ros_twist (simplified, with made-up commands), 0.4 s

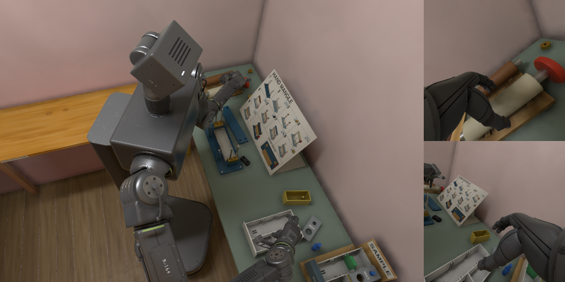R 483 -119 1093, -10 42 -90, 56 77 30, 67, tips 13 0 105, 20 79 106, 5 79 106, -8 34 55, -18 33 50. L 164 662 921, -5 14 -99, 58 -80 -14, 64, tips 13 -1 105, 20 -78 105, 5 -77 105, -8 -34 55, -18 -33 50. Base. Camera 277 -456 2050, -9 54 -83, 98 21 3

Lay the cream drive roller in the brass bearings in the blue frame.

right_twist: {linear: {x: 0.000, y: 0.000, z: 0.000}, angular: {x: 0.00, y: 0.00, z: 0.00}}
right_gripper: {position: 0.067}
right_thumb: {thumb_x: 0.000, thumb_y: 0.000, thumb_z: 0.000}
right_index: {index_x: 0.000, index_y: 0.000, index_z: 0.000}
right_middle: {middle_x: 0.000, middle_y: 0.000, middle_z: 0.000}
right_ring: {ring_x: 0.000, ring_y: 0.000, ring_z: 0.000}
right_little: {little_x: 0.000, little_y: 0.000, little_z: 0.000}
left_twist: {linear: {x: -0.010, y: 0.013, z: -0.057}, angular: {x: -0.29, y: -0.41, z: -0.02}}
left_gripper: {position: 0.064}
left_thumb: {thumb_x: 0.000, thumb_y: 0.000, thumb_z: 0.000}
left_index: {index_x: 0.000, index_y: 0.000, index_z: 0.000}
left_middle: {middle_x: 0.000, middle_y: 0.000, middle_z: 0.000}
left_ring: {ring_x: 0.000, ring_y: 0.000, ring_z: 0.000}
left_little: {little_x: 0.000, little_y: 0.000, little_z: 0.000}
cmd_vel: {linear: {x: 0.000, y: 0.000}, angular: {z: 0.000}}
